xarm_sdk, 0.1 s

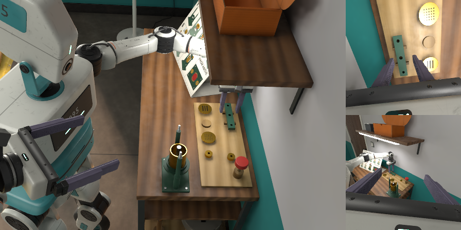R 330 -170 535, 46 85 -27, 87 -49 -7, 128. L 520 520 71, 0 0 -100, -92 -39 0, 55. Base. Camera 624 -578 1154, -21 65 -73, 93 37 7
right.set_servo_cartesian([329.6, -170.2, 534.6, -165.7, -74.0, 46.8])
right.set_gripper_position(850)
left.set_servo_cartesian([520.3, 519.9, 71.1, -180.0, 0.0, -66.8])
left.set_gripper_position(368)
base.move(0.0, 0.0, 0.0)

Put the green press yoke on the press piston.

right.set_servo_cartesian([329.6, -170.1, 534.6, -165.6, -74.0, 46.8])
left.set_servo_cartesian([520.8, 519.8, 65.8, -179.9, 0.0, -66.8])
base.move(-0.3, 0.0, 0.0)
